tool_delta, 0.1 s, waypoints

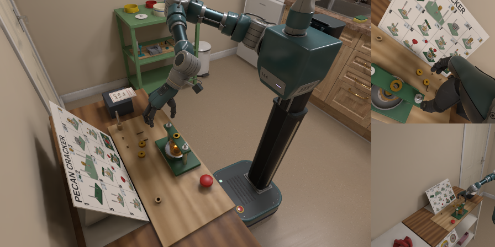R -78 582 616, -4 100 1, -86 -3 -51, 75, tips 15 3 124, 24 91 125, 6 94 125, -10 40 66, -22 39 59. Base. Camera 746, 1 70 71, 100 -2 0

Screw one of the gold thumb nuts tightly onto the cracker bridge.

R500582522499499501474t500513500i500487500m500484500r500501499l500500499 B500500500
